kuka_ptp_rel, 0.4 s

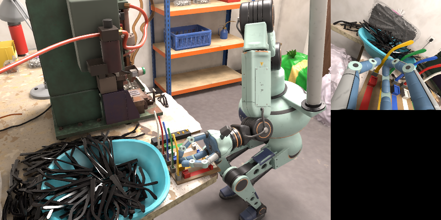R joints -47 37 108 -130 73 -116, 557 352 72, 99 -1 -12, -1 -100 0, 11, tips 0 -21 146, 9 5 147, -9 5 147. Torso joints 50. Base. Camera 847 926 593, -34 -80 -49, -92 40 -3

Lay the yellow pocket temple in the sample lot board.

PTP_REL {A1 1.07, A2 0.67, A3 -1.68, A4 -0.77, A5 -1.13, A6 -0.37}
GRIP(11.5)
